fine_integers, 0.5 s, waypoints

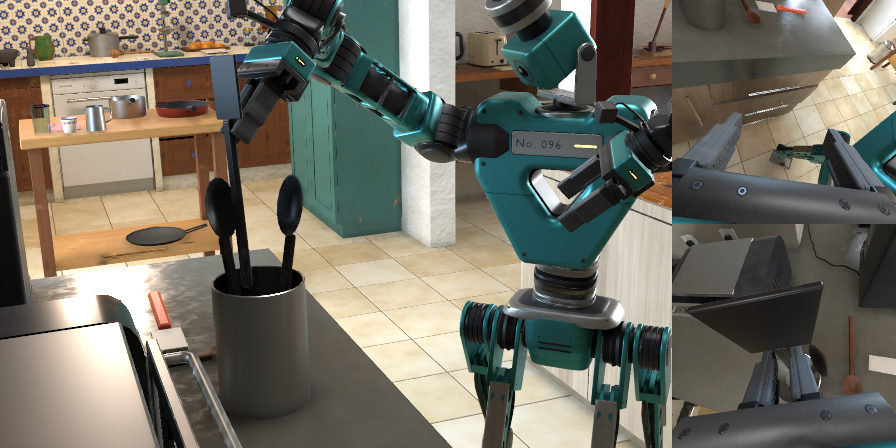R 671 -273 368, 66 -22 -72, -43 -89 -12, 17. L 341 79 218, 4 -76 -65, -95 -24 22, 94. Camera 1663 364 575, -86 -43 -28, -44 90 -4
67113,-27347,36839,27715,-7029,11536,1710,34135,7909,21776,19438,-13623,6776,9400

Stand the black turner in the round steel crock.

69882,-27046,26815,28221,-6637,9645,0,34129,7920,21774,19440,-13622,6775,9400
